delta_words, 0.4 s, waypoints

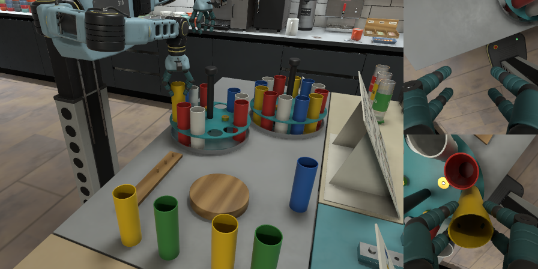R -84 406 1033, 0 100 0, -99 0 -17, 32, tips 19 -24 130, 19 24 130, -19 23 130, -19 -24 130. L 6 262 1413, 0 100 0, -69 0 -72, 55, tips 19 36 131, 19 -35 131, -19 -35 131, -19 35 131. Base. Camera 593, 0 50 87, 100 0 0

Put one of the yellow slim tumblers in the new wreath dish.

R down 52 near 1 tipaway 0 close 15t499514496i500476491m500477491r500524491 L right 0 close 1t500500500i500500500m500500500r500500501 B500500500
